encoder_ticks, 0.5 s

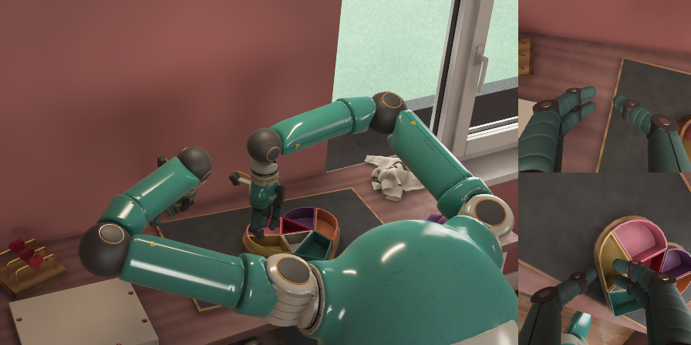R joints 149 30 -84 93 -73 92 -31, 444 83 110, 11 -11 -99, 57 -80 16, 21, tips 0 -19 145, 12 18 146, -12 18 146. L joints 140 98 -85 129 -101 77 -21, 546 280 141, 55 5 -83, 8 -100 0, 22, tips 0 20 145, 12 -19 146, -12 -19 146. Torso joints 227. Base. Camera -900 895 1211, 74 -43 -52, -48 -87 5
3744,2386,1088,3109,1217,3093,1690,21,0,-19,145,12,18,146,-12,18,146,3636,3169,1080,3518,903,2928,1806,22,0,20,145,12,-19,146,-12,-19,146,227,0,0,2048

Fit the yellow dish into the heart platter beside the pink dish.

3774,2526,1124,3202,1267,3146,1663,35,0,-27,145,12,26,146,-12,26,146,3636,3170,1081,3518,905,2928,1804,22,0,20,145,12,-20,147,-12,-19,146,226,0,0,2048
